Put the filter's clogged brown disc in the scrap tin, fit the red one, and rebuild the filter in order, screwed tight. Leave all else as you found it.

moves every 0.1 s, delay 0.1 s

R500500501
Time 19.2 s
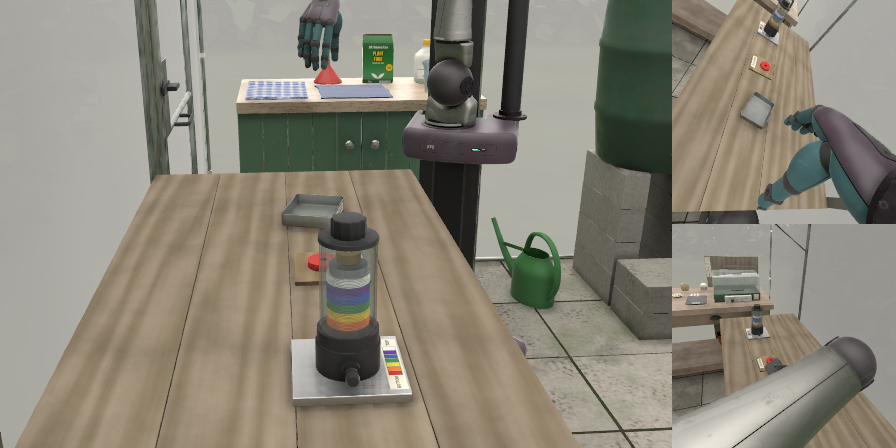C520 R499556654500600500476500403096t515488623i521606624m504606625r487607622l472604602e576493729

R500497501
R500491501e500492500
R500482501e500483500
R500474500e500475500
R500468500e500473500
R500469500e500473500
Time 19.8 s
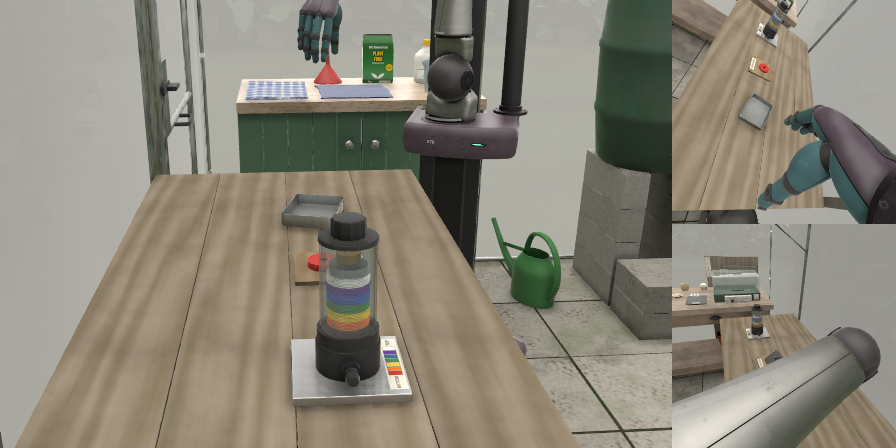C520 R499549654500600500476500403096t515488623i521606624m504606625r487607622l472604602e576486729

R500470501e500474500
R500474501e500474500
R500474501e500474500
R500475501e500474500
R500476501e500474500
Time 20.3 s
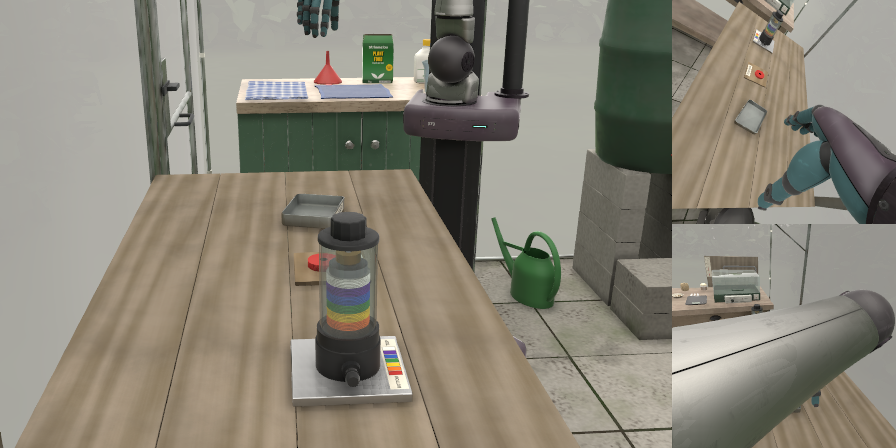C520 R499537654500600500476500403096t515488623i521606624m504606625r487607622l472604602e576475729

R500480501e500474500
R500487501e500481500
hold
hold
hold
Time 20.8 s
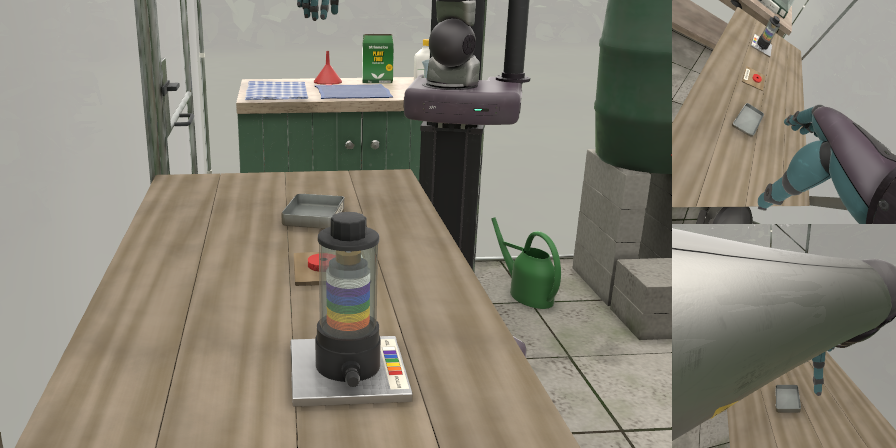C520 R499531654500600500476500403096t515488623i521606624m504606625r487607622l472604602e576468729

hold
B501501499
B502505496
B503509493
B505514490
B507517487
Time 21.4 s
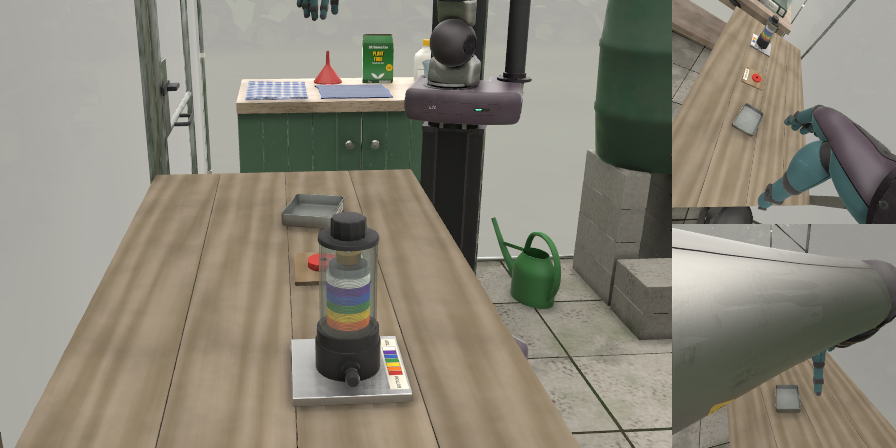C520 R500531654500600500475500403096t515488623i521606624m504606625r487607622l472604602e578468727

B509522484
B510525480
B511529477
B513533474
B515537472
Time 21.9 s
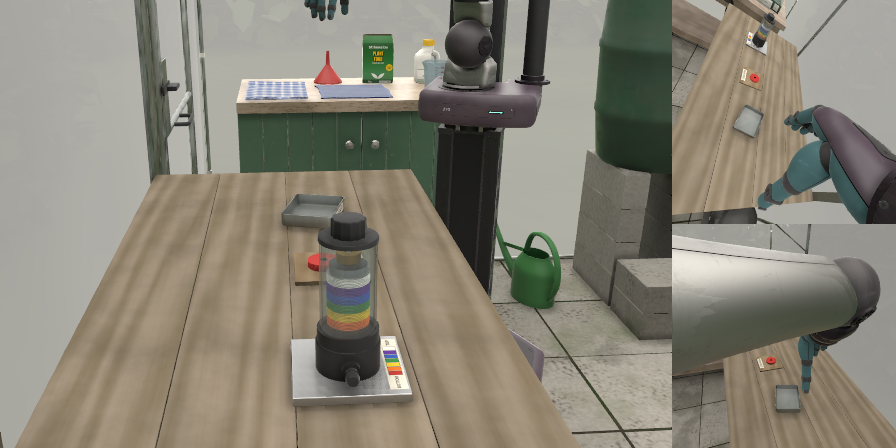C520 R506531651500600500467500406096t515488623i521606624m504606625r487607622l472604602e589468718

B516540469
R501500499 B517543467
B519546464
B521550462
B522553459
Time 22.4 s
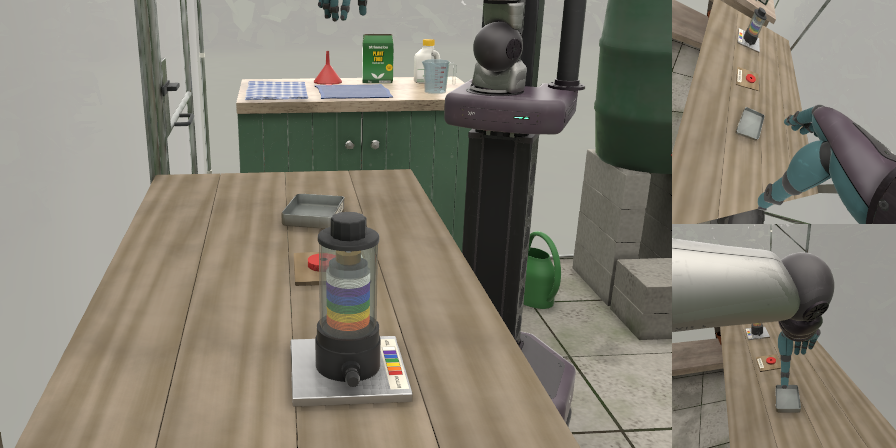C520 R514531646500600500457500410096t515488623i521606624m504606625r487607622l472604602e606468702

B523555457
B524557455
B526560453
B527563451
B527565449
